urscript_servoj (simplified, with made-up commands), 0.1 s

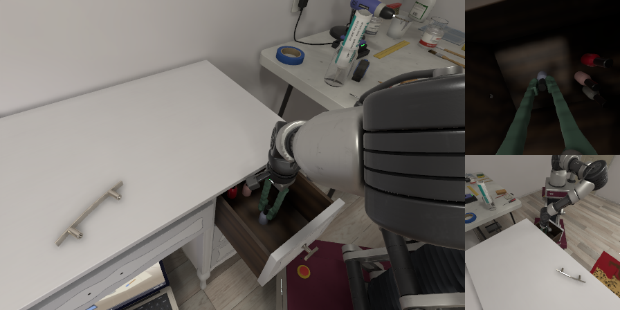R joints -24 83 -47 112 102 48 45, 454 -105 60, 0 0 -100, 71 -71 0, 15. Torso joints 184. Camera 562 279 671, 1 -68 -73, -99 -12 9
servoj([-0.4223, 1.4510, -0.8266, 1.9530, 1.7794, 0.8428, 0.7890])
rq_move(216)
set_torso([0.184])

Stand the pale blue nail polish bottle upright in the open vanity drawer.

servoj([-0.4221, 1.4528, -0.8250, 1.9507, 1.7802, 0.8413, 0.7942])
rq_move(255)
